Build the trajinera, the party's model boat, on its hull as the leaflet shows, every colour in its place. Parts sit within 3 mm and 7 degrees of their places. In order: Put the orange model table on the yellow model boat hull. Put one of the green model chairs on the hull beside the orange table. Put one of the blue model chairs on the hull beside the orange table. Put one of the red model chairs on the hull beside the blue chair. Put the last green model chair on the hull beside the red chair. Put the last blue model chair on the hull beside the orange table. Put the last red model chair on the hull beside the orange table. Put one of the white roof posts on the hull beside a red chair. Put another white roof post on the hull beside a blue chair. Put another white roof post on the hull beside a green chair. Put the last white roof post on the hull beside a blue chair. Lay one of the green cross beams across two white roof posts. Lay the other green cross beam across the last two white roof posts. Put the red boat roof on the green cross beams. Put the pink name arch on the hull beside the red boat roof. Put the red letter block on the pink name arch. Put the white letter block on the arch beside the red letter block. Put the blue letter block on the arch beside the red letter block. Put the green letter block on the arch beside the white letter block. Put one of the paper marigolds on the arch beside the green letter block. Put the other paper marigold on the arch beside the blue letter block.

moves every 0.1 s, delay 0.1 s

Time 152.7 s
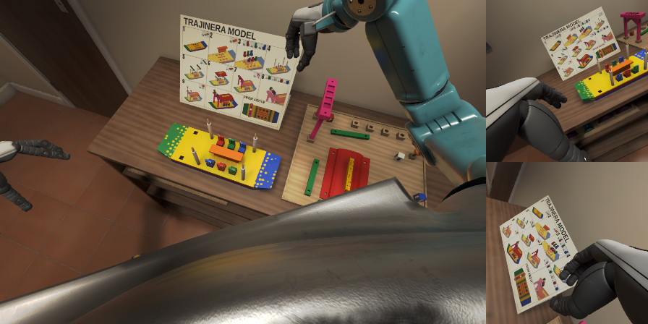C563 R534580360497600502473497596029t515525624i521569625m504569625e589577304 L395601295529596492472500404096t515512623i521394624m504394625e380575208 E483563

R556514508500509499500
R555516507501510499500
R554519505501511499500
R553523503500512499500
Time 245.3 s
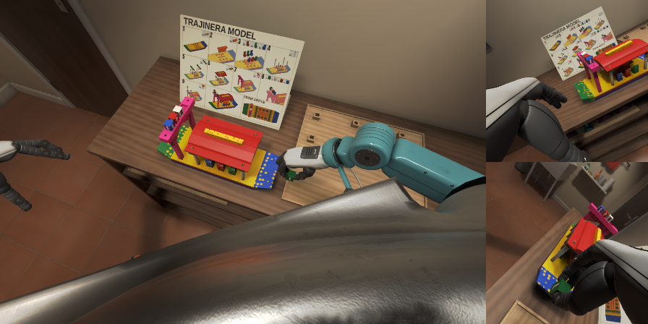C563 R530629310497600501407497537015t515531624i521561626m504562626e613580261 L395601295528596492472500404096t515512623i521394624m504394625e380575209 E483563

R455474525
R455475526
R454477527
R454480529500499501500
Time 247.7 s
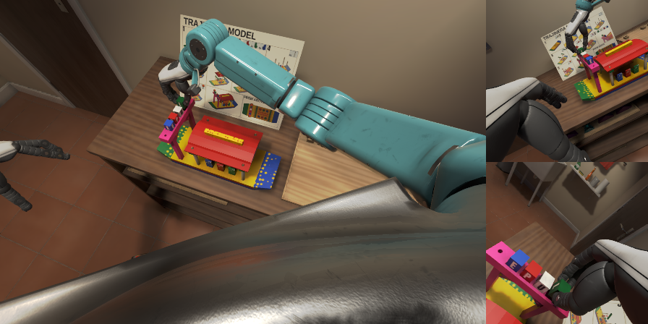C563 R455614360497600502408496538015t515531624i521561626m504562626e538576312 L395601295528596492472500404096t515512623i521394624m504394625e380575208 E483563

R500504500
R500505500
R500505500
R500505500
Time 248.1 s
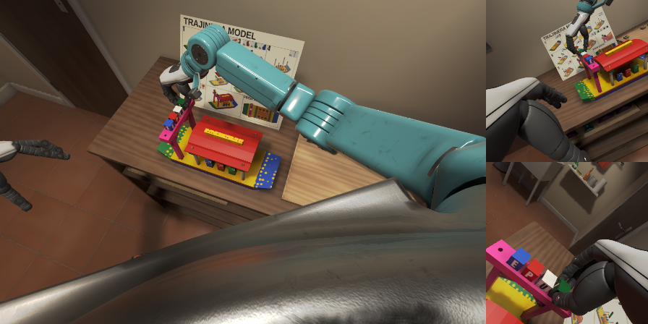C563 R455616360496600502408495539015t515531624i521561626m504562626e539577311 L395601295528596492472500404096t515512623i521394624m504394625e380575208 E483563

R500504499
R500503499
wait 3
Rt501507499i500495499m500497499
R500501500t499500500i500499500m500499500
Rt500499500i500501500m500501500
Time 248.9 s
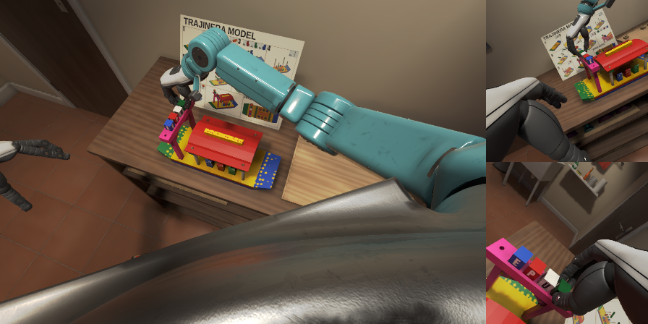C563 R455617360496600502408495539016t515531624i521561626m504562626e538577311 L395601295528596492472500404096t515512623i521394624m504394625e380575208 E483563

Rt500499500i500502500m500502500
Rt500499500i500503500m500503500
Rt500498500i500503500m500503500
Rt500492500i500509500m500508500
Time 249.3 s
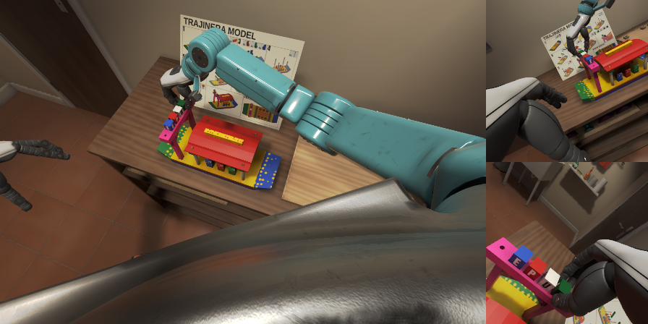C563 R455617360496600502408495539020t515529625i521564626m504565626e538578311 L395601295528596492472500404096t515512623i521394624m504394625e380575208 E483563

Rt500491500i500510500m500509500
hold
hold
hold
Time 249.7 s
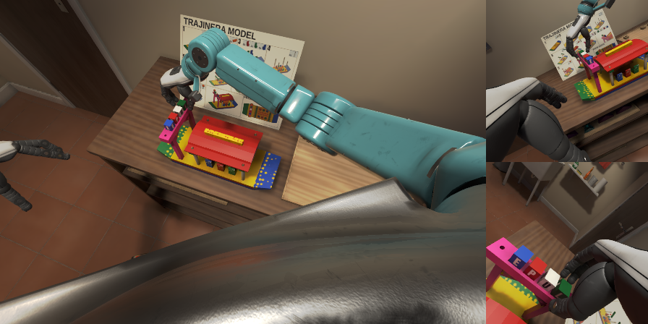C563 R455617360496600502408495539038t514521625i521574626m504573626e538578311 L395601295528596492472500404096t515512623i521394624m504394625e380575208 E483563

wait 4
R500499500
R500492500
R500479500
R503465500501501500500
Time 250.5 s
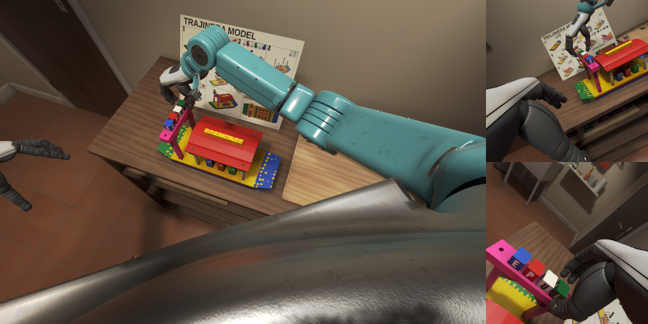C563 R455615360496600502408495539039t514520625i521574626m504574626e538577311 L395601295528596492472500404096t515512623i521394624m504394625e380575208 E483563

R508453500
R519450499500503500500
R531455497500504499500
R543468496500505499500e537496509
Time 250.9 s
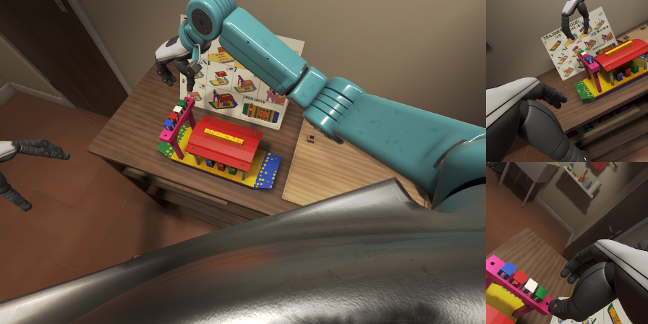C563 R461596360496600503409495541039t514520625i521574626m504574626e542573315 L395601295529596492472500404096t515512623i521394624m504394625e380575208 E483563

R551484495500506499500e546502503
R556497494501507499500
R558504494501507499500
R558507494500507499500
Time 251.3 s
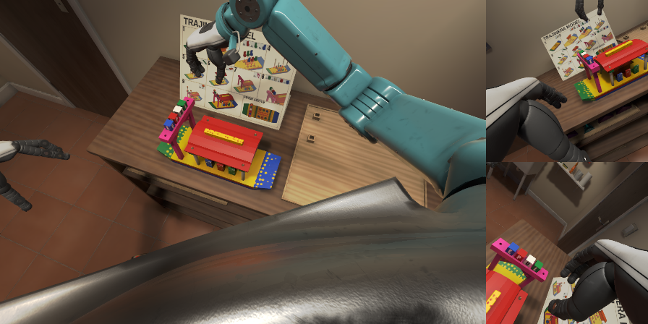C563 R482590357497600506413495549039t514520625i521574626m504574626e559574316 L395601295529596492472500404096t515512623i521394624m504394625e380575208 E483563

R558508494500507498500
R558508494500507498500
R558507494501507499500
R558507494501507499500
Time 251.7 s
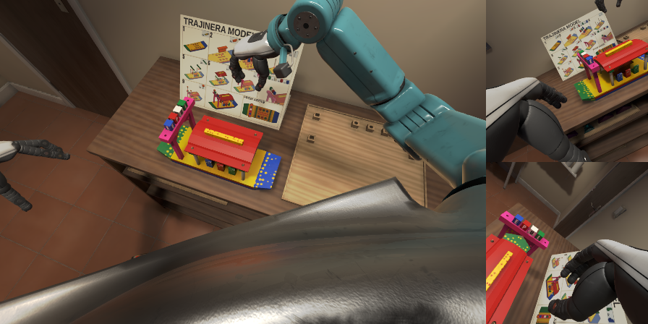C563 R507593355499600507419496558039t514520625i521574626m504574626e581577308 L395601295529595492472500404096t515512623i521394624m504394625e380575208 E483563

R557507494501507498500
R557507495500507498500
R557507495500508499500
R558507494500508499500
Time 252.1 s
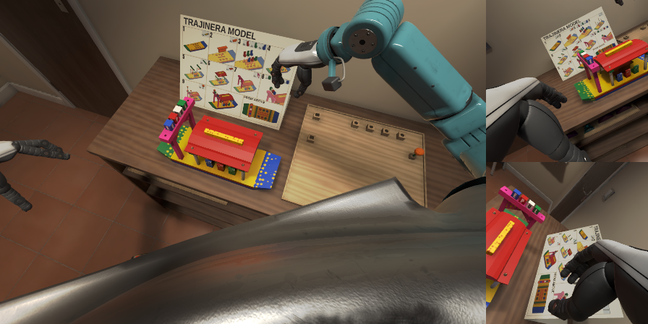C563 R531595352502600508425496566039t514520625i521574626m504574626e602574296 L395601295529595492472500404096t515512623i521394624m504394625e380575208 E483563

R558507494501507498500
R556507494501507498500e537468463
R554507495501507499500e526481461
R554507495500507499500e516496460
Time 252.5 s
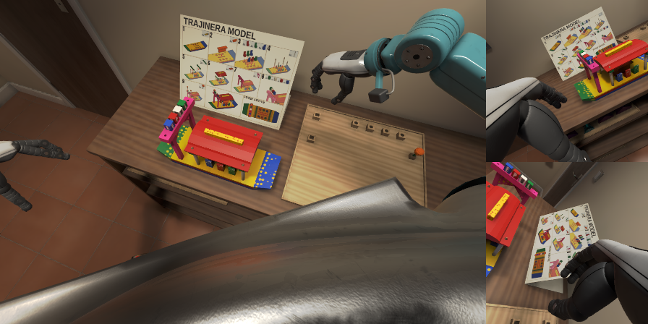C563 R555598350504599509432496574039t514520625i521574626m504574626e620561280 L395601295529596492472500404096t515512623i521394624m504394625e380575208 E483563

R557507495500507498500e508507459
R559507494500507498500
R559508493500508498500
R559508493500508497500
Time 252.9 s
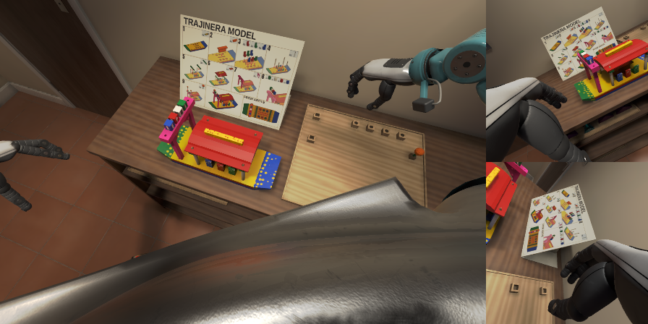C563 R578601347506599510440496580039t514520625i521574626m504574626e624563263 L395601295529596492472500404096t515512623i521394624m504394625e380575208 E483563

R559508494500508497500
R558508494500507498500
R558508494500507498500
R557508494501508498500
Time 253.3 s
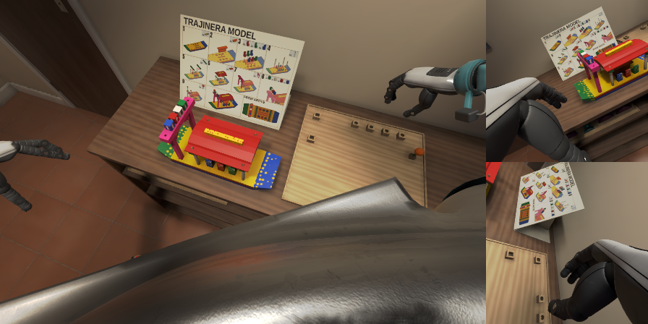C563 R603603344509599509448497586039t514520625i521574626m504574626e622567252 L395601295529596492472500404096t515512623i521394624m504394625e380575208 E483563

R557509494501508498500
R556511495500507498500
R553517495500507498500
R548525496500506498500
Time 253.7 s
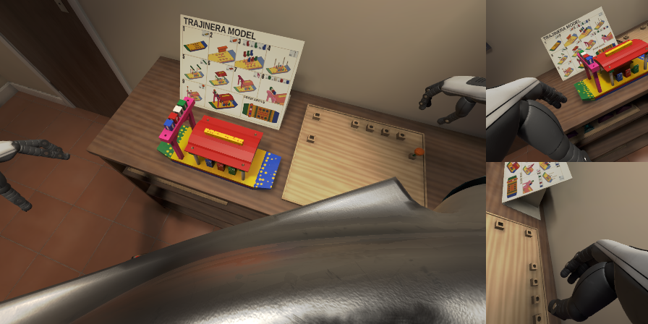C563 R627608342513599509458497591039t514520625i521574626m504574626e621568247 L395601295529596492472500404096t515512623i521394624m504394625e380575208 E483563

R541534496500505499500
R533540497500504499500
R524544497500503499500
R517546498500503498500
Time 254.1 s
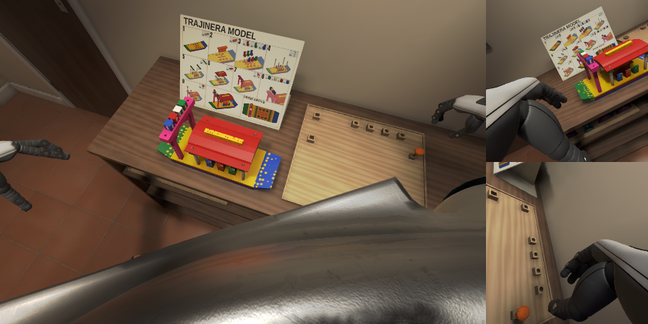C563 R643623340514599508464497593039t514520625i521574626m504574626e620571249 L395601295528596492472500404096t515512623i521394624m504394625e380575208 E483563

R512548499
R507545500
R503537500
R501526500
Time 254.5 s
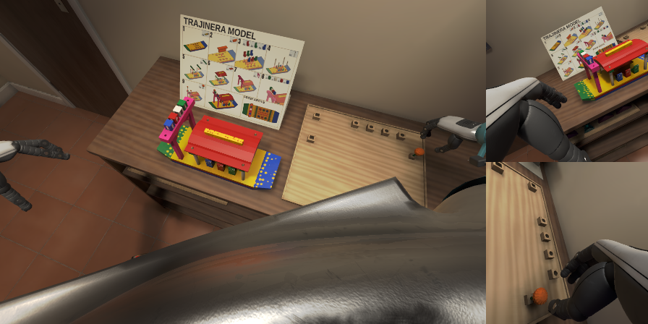C563 R647642339515599508466498594039t514520625i521574626m504574626e616577255 L395601295528596492472500404096t515512623i521394624m504394625e380575208 E483563

R500512500
hold
hold
hold
hold
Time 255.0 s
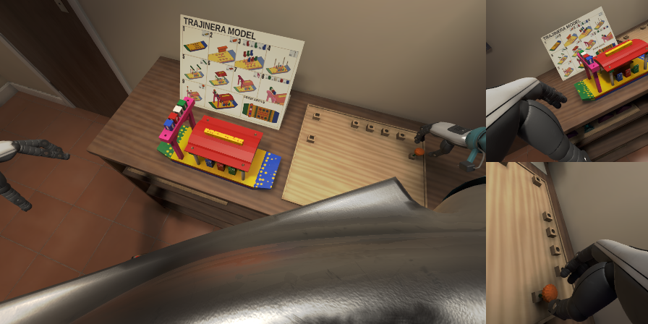C563 R648646339516598508466498594039t514520625i521574626m504574626e614579257 L395601295528596492472500404096t515512623i521394624m504394625e380575208 E483563

R501507500
R501514499
R500517500
R500514500
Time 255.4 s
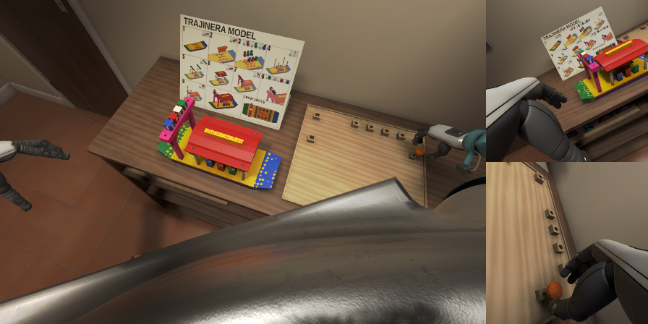C563 R648650339516598508466498594039t514520625i521574626m504574626e613580259 L395601295528596492472500404096t515512623i521394624m504394625e380575208 E483563

R500508500
R500503500
hold
hold
R500500500t501504500i500495500m500496500
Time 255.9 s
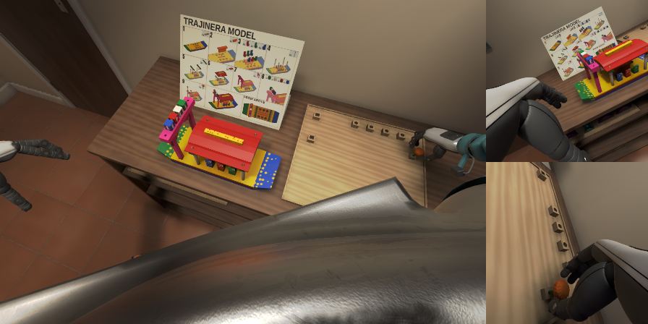C563 R648653339516598508466498594039t514520625i521574626m504574626e612582261 L395601295528596492472500404096t515512623i521394624m504394625e380575208 E483563

Rt501507500i500492500m500494500
hold
Rt500505500i500492500m500494500
Rt500504500i500492500m500494500
